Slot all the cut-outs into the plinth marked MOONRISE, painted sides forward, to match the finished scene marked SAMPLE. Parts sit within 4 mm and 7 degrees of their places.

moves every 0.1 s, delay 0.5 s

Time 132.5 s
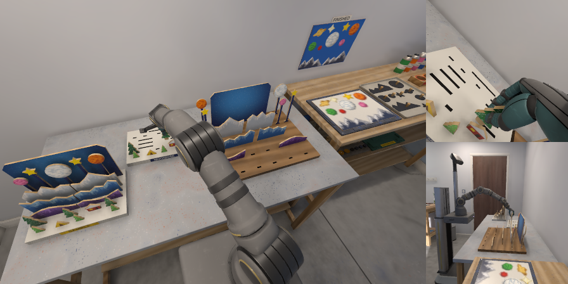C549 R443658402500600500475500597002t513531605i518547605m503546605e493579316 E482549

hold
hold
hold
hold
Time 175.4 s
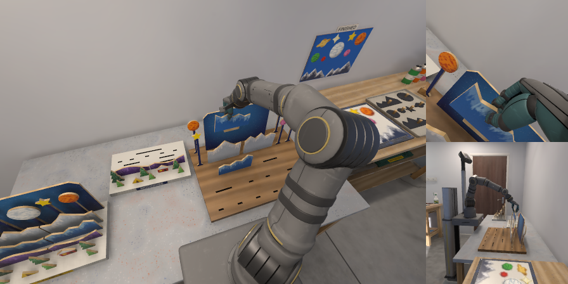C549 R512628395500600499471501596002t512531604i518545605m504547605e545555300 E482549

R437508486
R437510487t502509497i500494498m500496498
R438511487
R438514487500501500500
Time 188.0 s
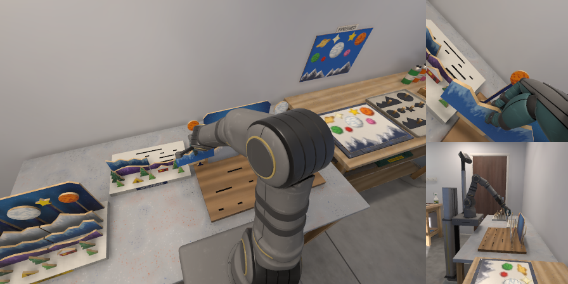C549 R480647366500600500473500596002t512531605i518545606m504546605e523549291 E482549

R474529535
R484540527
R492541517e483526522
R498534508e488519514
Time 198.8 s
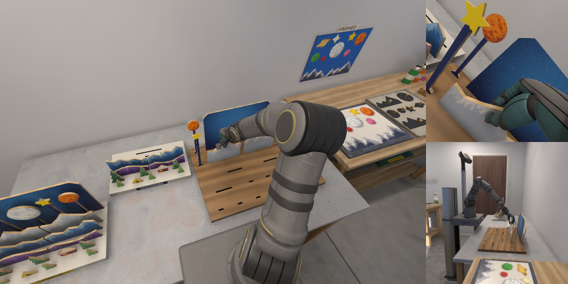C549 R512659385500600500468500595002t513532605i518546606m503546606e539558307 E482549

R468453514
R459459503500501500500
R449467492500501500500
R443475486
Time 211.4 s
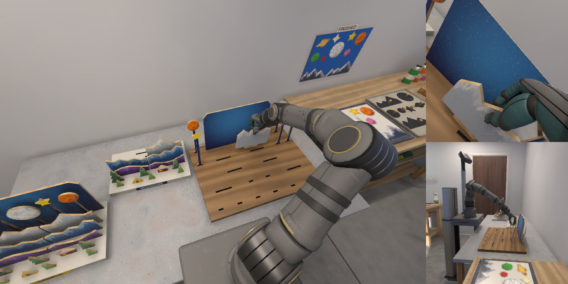C549 R542650397500600500469500595002t513531605i518546605m504545606e563567304 E482549

R439476493
R439479490500501501500
R439483487
R438486485
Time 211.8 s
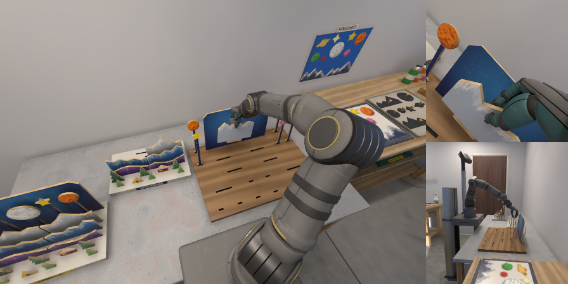C549 R520638396500600500470500595002t513531605i518546605m504545606e550559303 E482549

R438488484500501500500
R438490484e477501505
R438490485e478505509
R438489488500501500500e476508513
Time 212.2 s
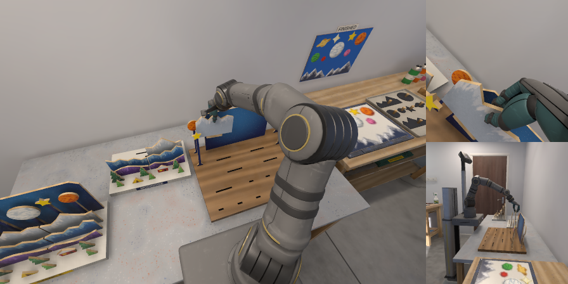C549 R498629394500600500471500596002t513531605i518546605m504545606e537554302 E482549

R438485495e473514517
R438485503501501500500e469520523
R440495510
R442508514
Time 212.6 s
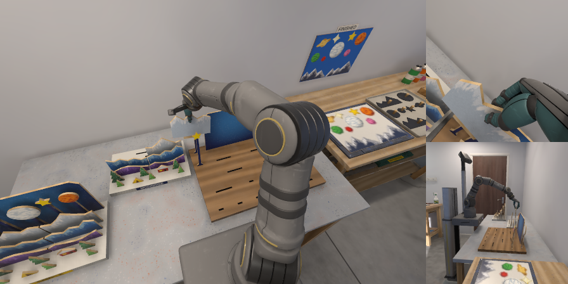C549 R474624388500600500472500596002t513531605i518546605m504545606e527554302 E482549

R446524514500500501500
R449535512
R452542507
R454545502
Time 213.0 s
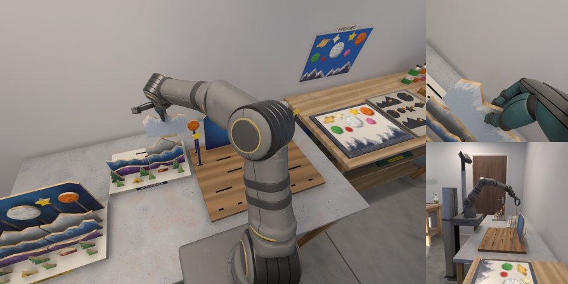C549 R451619386500600500473500596002t513531605i518546605m504545606e518559309 E482549

R457546492
R460545483
R466539472
R474532467
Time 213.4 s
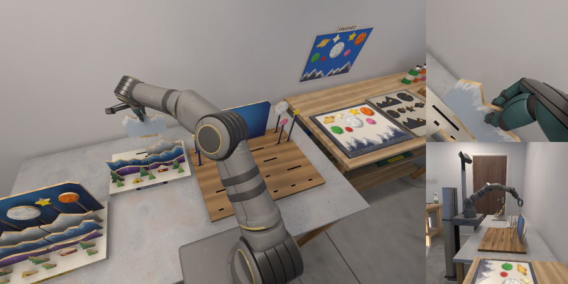C549 R430626391500600500474500597002t513531605i518546605m504545606e502573318 E482549

R484523472
R493516483
R498509493
hold
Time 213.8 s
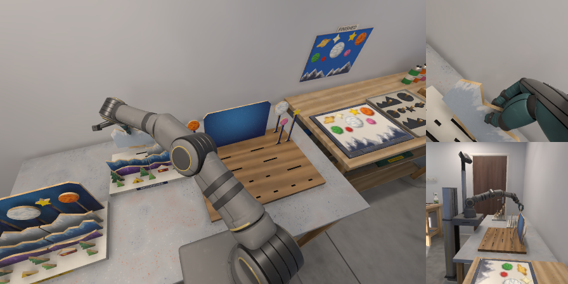C549 R413643388500600500474500597002t513531605i518546605m504545606e487590318 E482549

R501500500
hold
hold
hold
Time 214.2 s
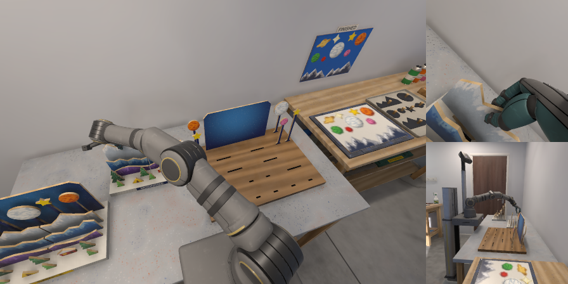C549 R405653379499600501474499596002t513531605i518546605m504545606e483592315 E482549

hold
R502499500t499509497i500495498
hold
R502498500500501500500
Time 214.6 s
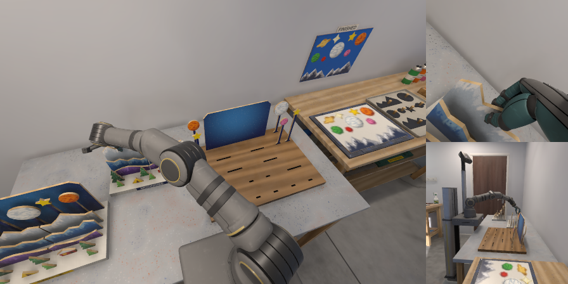C549 R405655378499600501474499596002t513531605i518546605m504545606e482592315 E482549

hold
hold
hold
R502500501500499500500
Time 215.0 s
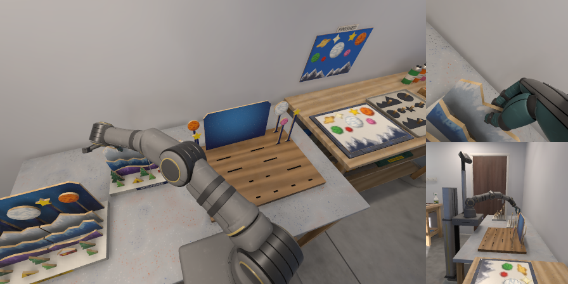C549 R405655378499600501474499596002t513531605i518546605m504545606e483592315 E482549

R502502501500498499500
R503504501501496498500
R503505501501495498500
R503505501
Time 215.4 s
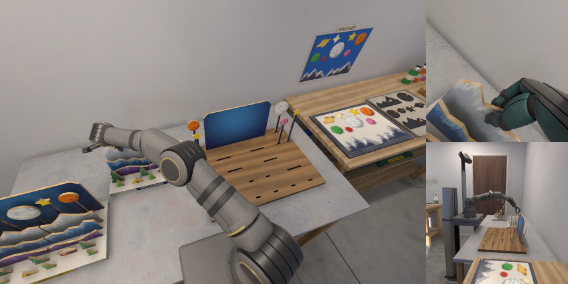C549 R406654378499600501474499597002t513531605i518546605m504545606e483592315 E482549

R502505501500498499500
R501506501
R501506500
R501505500
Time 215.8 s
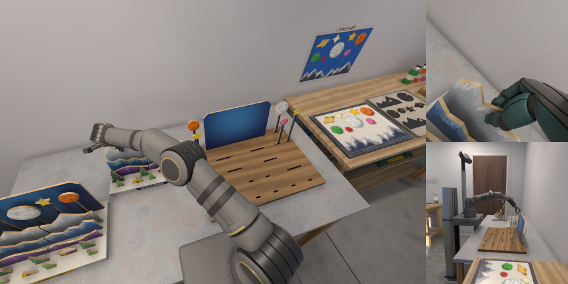C549 R406655378501600501472499596002t513531605i518546605m504545606e483592315 E482549

R501505500
R501505500
R501505500
R501503500
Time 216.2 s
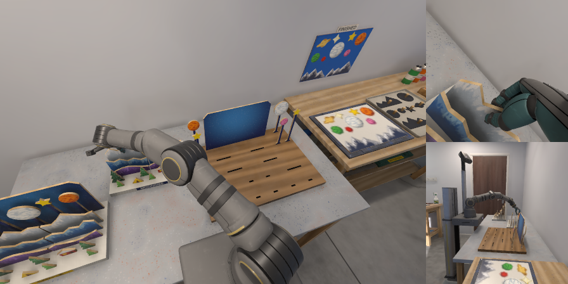C549 R406658378502600502469499595002t513531605i518546605m504545606e483593316 E482549

hold
hold
Rt500508498i499496499
Rt500504499i500498499m500498499
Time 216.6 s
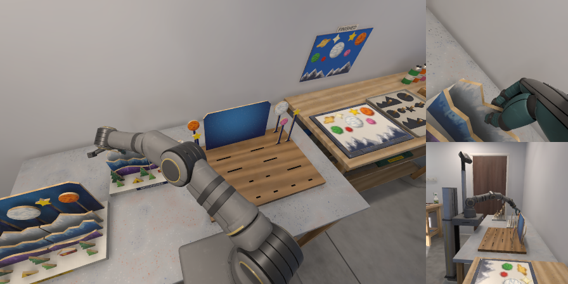C549 R406660378502600502469499595002t513531605i518546605m504545606e483594316 E482549

Rt500499500i501500500m500501500
Ri500501500
Rt500499500i500502500m500502500
Rt500498500i500503500m500502500
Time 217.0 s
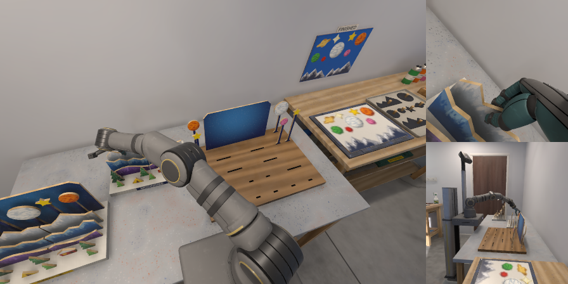C549 R406661378502600502469499595002t513531605i518546605m504545606e482594316 E482549

Rt500496500i500504500m500504500
Rt500495500i500506500m500507500
hold
hold
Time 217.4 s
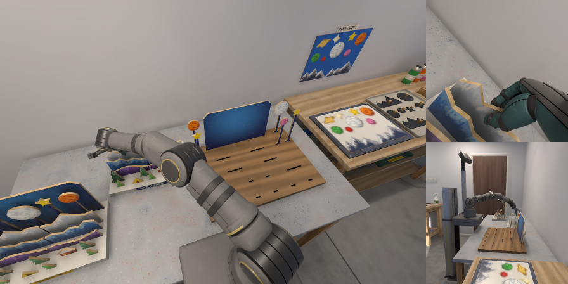C549 R406661378502600502469499595005t513529605i518547606m504546606e482594316 E482549

hold
Ri499500500
hold
R501491501
